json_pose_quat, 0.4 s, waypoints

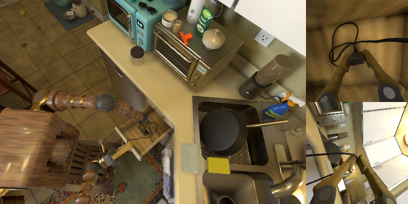R 476 52 1060, 79 48 38, -7 -54 84, 2. L 544 233 647, 16 -13 -98, -62 -78 1, 32. Camera 553 -80 1803, 2 44 -90, 100 7 5
{"right": {"position": [0.476, 0.052, 1.060], "rotation": [0.239, 0.376, 0.413, 0.794], "gripper": 0.002}, "left": {"position": [0.544, 0.233, 0.647], "rotation": [0.037, 0.939, -0.327, 0.097], "gripper": 0.032}}

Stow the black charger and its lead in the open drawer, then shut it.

{"right": {"position": [0.496, 0.072, 1.181], "rotation": [0.325, 0.306, 0.432, 0.783], "gripper": 0.000}, "left": {"position": [0.544, 0.234, 0.622], "rotation": [0.038, 0.939, -0.327, 0.097], "gripper": 0.048}}
